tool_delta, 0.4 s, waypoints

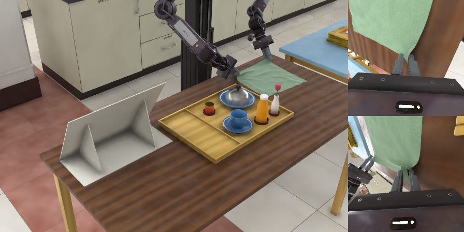R 316 1038 1943, 59 64 49, -51 77 -39, 14. L 521 1040 2114, 36 83 -43, -53 56 64, 11. Base. Camera 1062, 0 56 83, 100 1 0

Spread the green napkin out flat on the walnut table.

R498507471495496490500 L502517474488499500511 B500500500
